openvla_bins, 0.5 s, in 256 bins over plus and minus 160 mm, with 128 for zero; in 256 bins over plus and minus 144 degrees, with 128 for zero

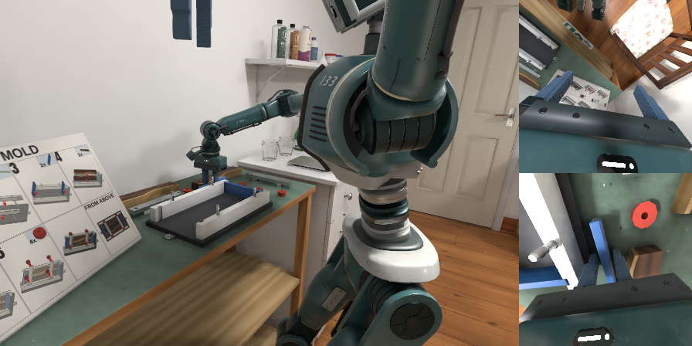R -176 54 1200, -4 96 28, -89 -16 43, 27. L -86 -183 440, -4 96 28, -4 28 -96, 110. Base. Camera 1262, 4 -96 -28

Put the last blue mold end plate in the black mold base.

127 128 128 128 128 128 1 128 128 128 128 128 128 255 128 128 128
